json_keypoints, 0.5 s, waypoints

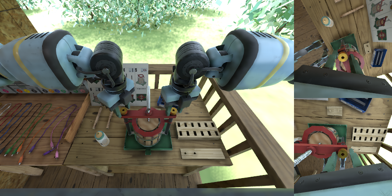R 441 -104 251, 0 0 -100, 26 -97 0, 40. L 445 93 252, 1 0 -100, 82 -57 1, 39. Base. Head 0 48. Camera 208 0 589, 67 0 -75, 0 -100 0
{"right": {"points": [441.6, -104.1, 371.2, 433.5, -75.1, 251.3, 449.1, -132.6, 251.1]}, "left": {"points": [444.0, 93.6, 371.7, 469.5, 76.4, 252.0, 420.8, 110.4, 251.5]}, "base": [0.0, 0.0, 0.000], "head": [-0.001, 0.843]}

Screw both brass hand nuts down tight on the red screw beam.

{"right": {"points": [442.7, -106.2, 370.6, 413.1, -101.2, 250.7, 472.0, -109.7, 250.5]}, "left": {"points": [441.8, 93.9, 372.2, 468.8, 108.8, 252.5, 418.3, 77.6, 252.0]}}
